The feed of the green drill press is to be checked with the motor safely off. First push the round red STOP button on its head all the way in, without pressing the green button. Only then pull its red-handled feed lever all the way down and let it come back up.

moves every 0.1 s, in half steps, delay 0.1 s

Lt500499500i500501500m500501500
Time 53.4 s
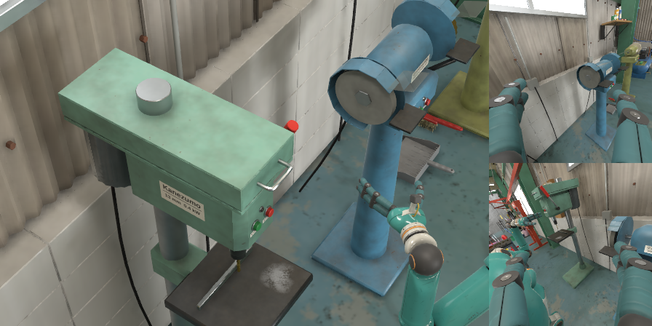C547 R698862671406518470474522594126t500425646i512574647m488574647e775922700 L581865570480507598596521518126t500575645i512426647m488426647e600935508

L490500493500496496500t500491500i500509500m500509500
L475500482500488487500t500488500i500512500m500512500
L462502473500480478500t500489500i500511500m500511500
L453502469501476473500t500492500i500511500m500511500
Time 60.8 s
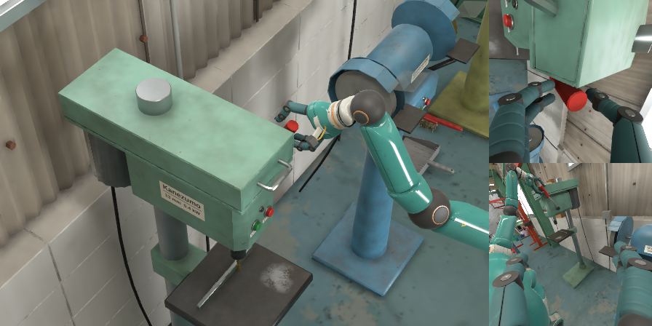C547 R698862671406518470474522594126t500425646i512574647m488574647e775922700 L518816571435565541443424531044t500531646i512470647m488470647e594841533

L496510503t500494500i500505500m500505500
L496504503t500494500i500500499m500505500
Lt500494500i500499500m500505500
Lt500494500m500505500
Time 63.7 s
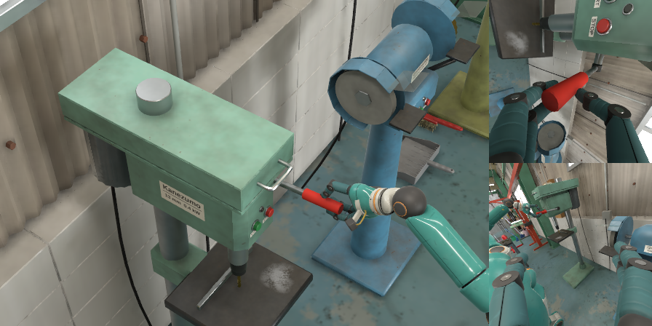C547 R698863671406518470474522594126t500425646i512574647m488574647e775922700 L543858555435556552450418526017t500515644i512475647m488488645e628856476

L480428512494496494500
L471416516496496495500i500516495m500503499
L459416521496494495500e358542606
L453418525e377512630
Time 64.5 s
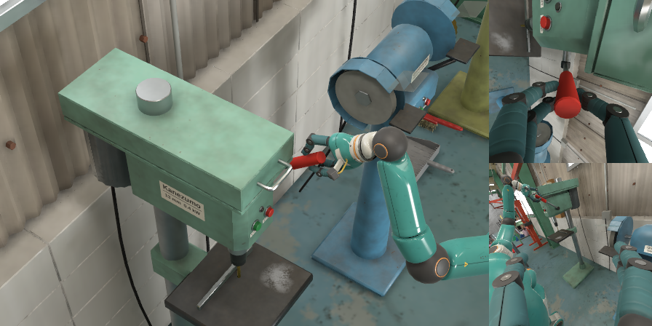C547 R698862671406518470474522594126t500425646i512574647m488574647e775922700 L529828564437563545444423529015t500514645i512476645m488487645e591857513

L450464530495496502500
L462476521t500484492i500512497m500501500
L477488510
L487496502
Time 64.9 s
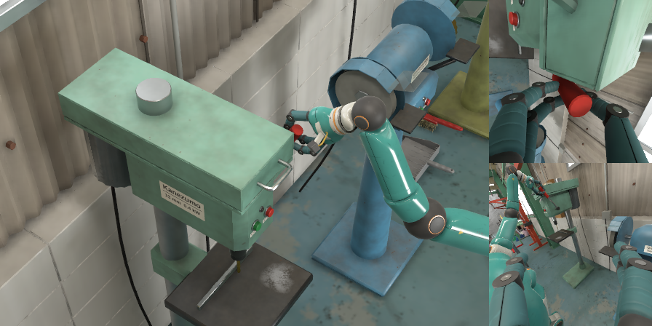C547 R698862672406518470474522594126t500425646i512574647m488574647e775922700 L519819571436565541442424531016t500515646i512476644m488488645e592845531

hold
hold
L495498497t500485494i500512499m500501500
L495494497t500493498i500505500
L496490495t500501500i500501500m500499500
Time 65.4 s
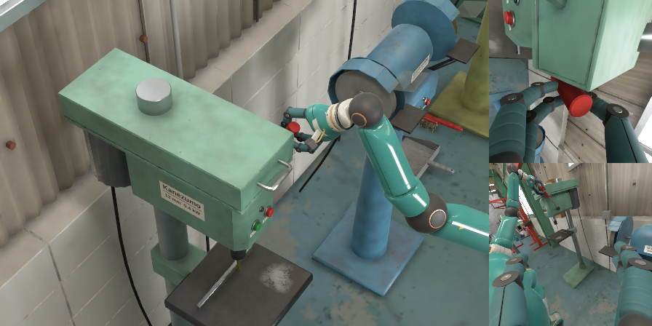C547 R698862671406518470474522594126t500425646i512574647m488574647e775922700 L519818572436565541442424531016t500515646i512475644m488488645e593843532

L498490495501500503500t500502500i500499500m500499500
L501488494t500503499i500498499m500498499
L505484491t500503499i500497499m500497499
L513480489t500514499i500490501m500488500
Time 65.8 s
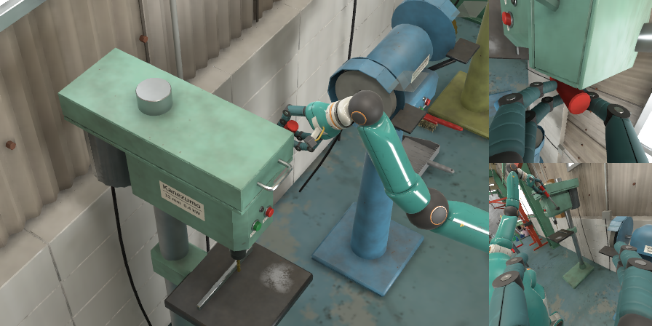C547 R698862671406518470474522594126t500425646i512574647m488574647e775922700 L518817572436565541443424531022t500518646i512472645m488484646e594841534

L522478484t500524499i500481502m500477500
L535476476t500528499i500475502m500470500
L550484470t500517500i500483501m500480500
L566504460i500493500m500491500
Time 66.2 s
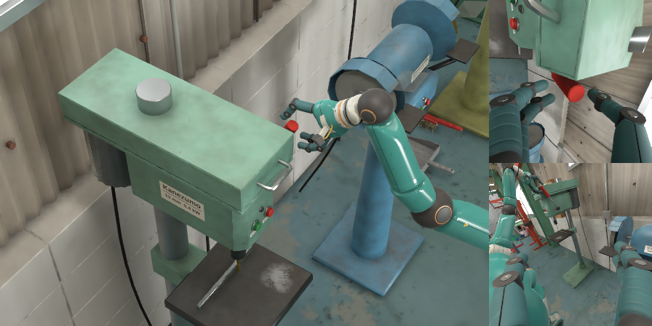C547 R698862671406518470474522594126t500425646i512574647m488574647e775922700 L523812568435565541443424531063t500539645i512455647m488464646e595839532

L578526451i500501499e497548408
L583542446i500505500e514548388
L584548447i500506500e527544390
L570544458
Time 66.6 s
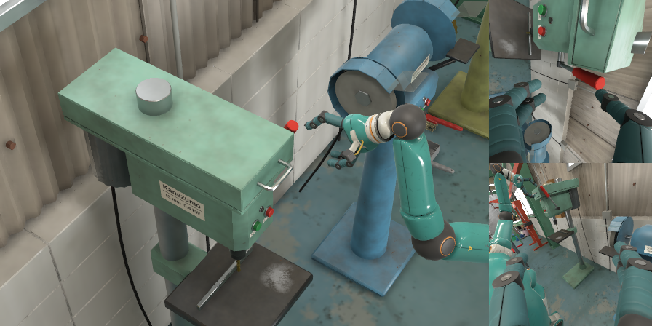C547 R698862671406518470474522594126t500425646i512574647m488574647e775922700 L539816558434564541444423531078t500547645i512450646m488455646e596848513

L552530471501502498500i500503500
L525518486
L509506496
hold
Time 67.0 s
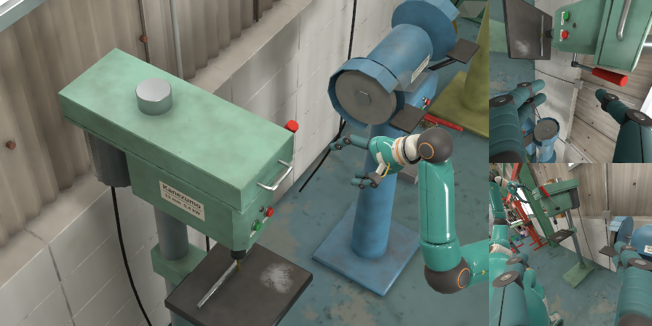C547 R698862671406518470474522594126t500425646i512574647m488574647e775922700 L550823551435564541444423531076t500547646i512454646m488455646e601854500

L500500500t500499500
hold
hold
hold
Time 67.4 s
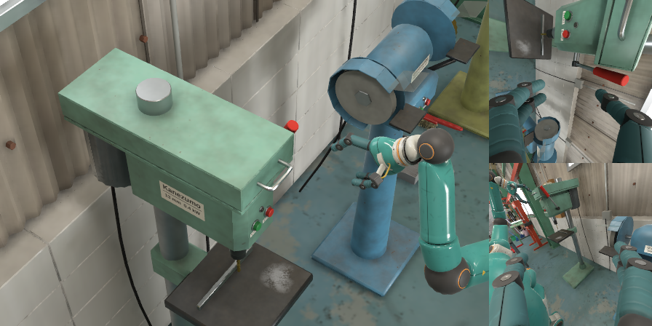C547 R698862671406518470474522594126t500425646i512574647m488574647e775922700 L551823551435564541443424531075t500547646i512454646m488455646e601854499

hold
hold
hold
hold
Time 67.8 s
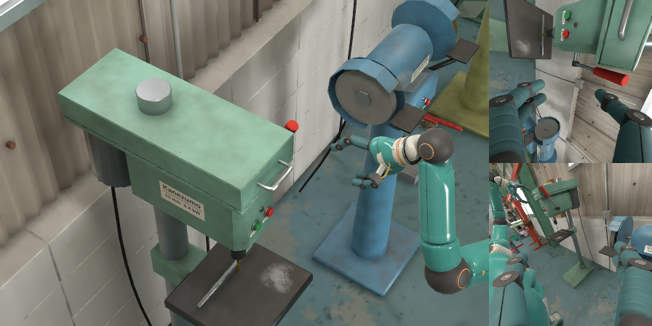C547 R698862671406518470474522594126t500425646i512574647m488574647e775922700 L551823551435564541443424531075t500547646i512454646m488455646e601854500

done
